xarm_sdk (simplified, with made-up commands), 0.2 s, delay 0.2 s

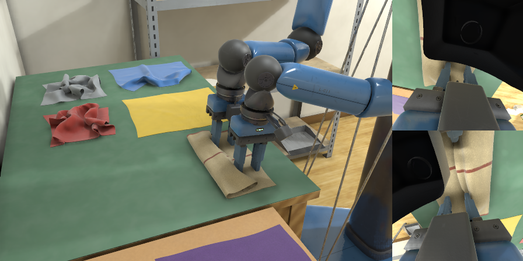R 461 -54 816, 10 0 -99, 99 -3 10, 34. L 458 68 816, 10 -1 -100, -99 3 -10, 34. Base. Camera 808 668 1312, -30 -81 -50, -93 36 -2
right.set_servo_cartesian([461.3, -53.9, 816.3, 174.2, -0.1, 88.3])
right.set_gripper_position(309)
left.set_servo_cartesian([457.8, 67.8, 816.3, -174.3, -0.2, -91.5])
left.set_gripper_position(310)
base.move(0.0, 0.0, 0.0)

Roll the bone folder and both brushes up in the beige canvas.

right.set_servo_cartesian([460.5, -53.3, 829.5, 174.9, 0.2, 88.3])
right.set_gripper_position(236)
left.set_servo_cartesian([457.9, 68.7, 829.7, -174.8, -0.1, -91.5])
left.set_gripper_position(260)
base.move(0.1, -0.2, 0.0)
